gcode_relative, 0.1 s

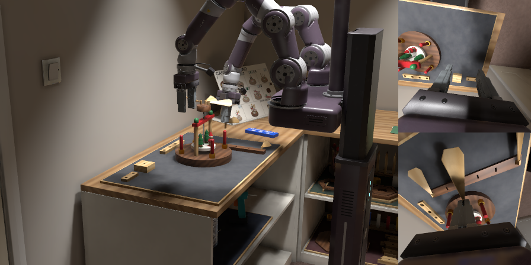R 443 -196 143, 5 23 -97, -98 19 -1, 3. L 417 219 292, 0 0 -100, 6 100 0, 57. Base. Camera -410 1840 728, 42 -87 -28, -90 -43 0

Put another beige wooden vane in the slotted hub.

T1 G91 G1 X-3.2 Y-0.2 Z22.5 A-0.3 B0.2 C-7.2 S0.0
T2 G91 G1 X-0.3 Y0.2 Z0.1
